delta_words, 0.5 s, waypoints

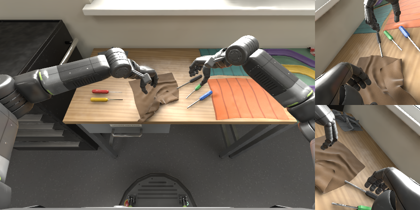R 178 455 452, -8 100 -5, -49 0 87, 52, tips 15 13 124, 21 80 125, 4 80 125, -13 80 122, -28 83 109. L -36 485 421, 7 100 -4, -62 1 -78, 38, tips 15 -21 124, 21 -73 125, 4 -74 125, -12 -75 122, -27 -77 109. Base. Head 0 52. Camera 1337, 0 83 56, 100 0 0

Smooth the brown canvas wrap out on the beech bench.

R left 48 down 11 near 1 tipnear 1 cw 11 open 1t500500500i500500500m500501500r500500500l500500500 L left 51 up 6 away 22 tipnear 2 ccw 18 tipright 5 open 2t500501500i500499500m500500500r500500500l500500500 B500500500 E499500
